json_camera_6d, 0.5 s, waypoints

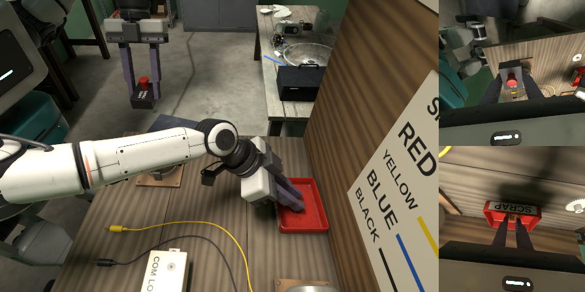R 171 120 546, 69 52 50, 6 -73 68, 20. L -186 -131 611, -1 90 44, 100 4 -5, 50. Base. Camera 516, -1 -68 -73
{"right": {"position": [0.171, 0.120, 0.546], "rotation": [-0.722, 0.436, 0.538, 0.064, -0.732, 0.679], "gripper": 0.020}, "left": {"position": [-0.186, -0.131, 0.611], "rotation": [0.061, -0.439, 0.897, 0.998, 0.037, -0.050], "gripper": 0.050}, "base": [0.000, 0.000, 0.000]}

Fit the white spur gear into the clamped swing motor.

{"right": {"position": [0.157, 0.073, 0.534], "rotation": [-0.744, 0.418, 0.521, 0.065, -0.731, 0.679], "gripper": 0.020}, "left": {"position": [-0.186, -0.131, 0.611], "rotation": [0.061, -0.439, 0.897, 0.998, 0.038, -0.049], "gripper": 0.040}, "base": [0.000, 0.000, 0.000]}
